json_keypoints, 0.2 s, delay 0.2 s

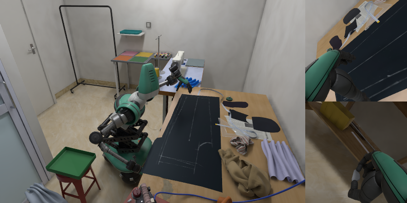R 401 -408 438, 18 4 -98, 91 36 19, 13, tips 17 27 107, 18 66 108, 6 45 65, -10 42 58, -22 41 52. L 522 168 960, 0 0 -100, -100 0 0, 96, tips 15 12 123, 21 -106 124, 4 -106 125, -13 -107 122, -28 -104 102. Base. Camera 761 -1326 1731, -29 81 -51, 94 33 -1
{"right": {"points": [378.5, -413.3, 555.9, 385.5, -414.0, 434.9, 415.9, -401.9, 441.2], "thumb": [17.2, 26.9, 106.5], "index": [17.8, 65.9, 108.1], "middle": [6.3, 44.6, 64.9], "ring": [-9.9, 42.2, 57.8], "little": [-21.6, 41.3, 52.3]}, "left": {"points": [522.4, 167.9, 1080.4, 464.2, 167.7, 960.6, 580.2, 168.1, 960.3], "thumb": [15.1, 12.0, 123.1], "index": [21.1, -105.7, 124.2], "middle": [4.0, -106.2, 125.3], "ring": [-12.5, -106.9, 121.5], "little": [-28.1, -104.4, 102.2]}, "base": [0.0, 0.0, 0.000]}

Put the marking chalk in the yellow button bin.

{"right": {"points": [407.2, -394.4, 549.2, 424.5, -395.9, 429.5, 452.6, -392.1, 437.1], "thumb": [16.9, 28.5, 105.3], "index": [18.1, 62.0, 106.2], "middle": [6.3, 44.6, 64.5], "ring": [-10.0, 42.2, 57.4], "little": [-21.2, 40.9, 52.8]}, "left": {"points": [522.7, 167.9, 1080.1, 464.3, 167.7, 960.3, 580.3, 168.1, 960.0]}}
